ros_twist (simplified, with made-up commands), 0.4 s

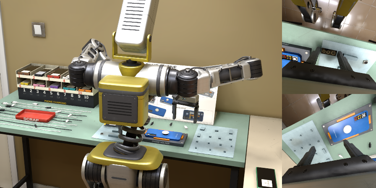R 293 -189 118, 0 0 -100, 21 98 0, 92. L 238 72 16, 0 0 -100, 4 100 0, 57. Base. Camera -1453 -405 871, 91 22 -34, 24 -97 1

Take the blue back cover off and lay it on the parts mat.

right_twist: {linear: {x: 0.000, y: 0.007, z: -0.001}, angular: {x: 0.00, y: 0.00, z: 0.09}}
right_gripper: {position: 0.092}
left_twist: {linear: {x: 0.002, y: 0.000, z: 0.042}, angular: {x: -0.01, y: 0.16, z: 0.25}}
left_gripper: {position: 0.057}
cmd_vel: {linear: {x: 0.000, y: 0.000}, angular: {z: 0.000}}
